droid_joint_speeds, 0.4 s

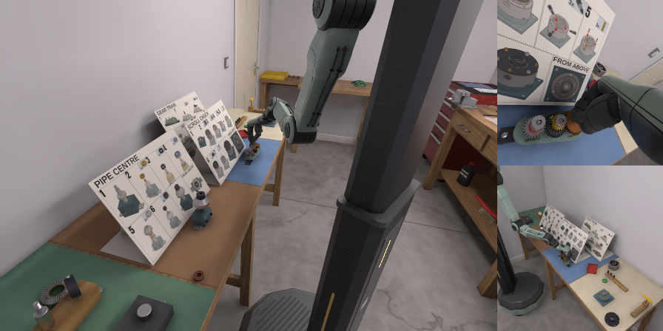R joints 36 18 76 23 -61 -37, 624 -286 77, 5 0 -100, 100 -8 5, 0, tips 34 57 142, 30 66 151, 8 68 151, -13 52 67. Torso joints 838. Base. Camera -275 648 654, 62 -62 -49, -69 -72 3

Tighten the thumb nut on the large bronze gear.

[0.01, 0.04, -0.06, 0.07, -0.03, -0.12, 0.87, -0.001, -0.098, 0.034, 0.009, 0.069, 0.018, 0.005, 0.077, 0.023, 0.000, -0.006, 0.021, 0.000, 0.000, 0.000, -0.003]
